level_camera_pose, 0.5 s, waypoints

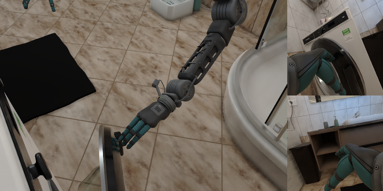R -470 560 1067, -6 65 -76, -96 -25 -15, 96, tips 15 -12 123, 21 106 124, 4 106 125, -13 107 122. L -43 672 452, -59 72 -38, 36 65 67, 96, tips 15 12 123, 21 -106 124, 4 -106 125, -13 -107 122. Camera 1207, 0 73 68, 100 1 0
R382640517494565424404475485096t500500500i500500500m500500500r500500500 L489668363441572462536565567096t500500500i500500500m500500500r500500500

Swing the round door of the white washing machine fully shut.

L466668356442571459541568561096
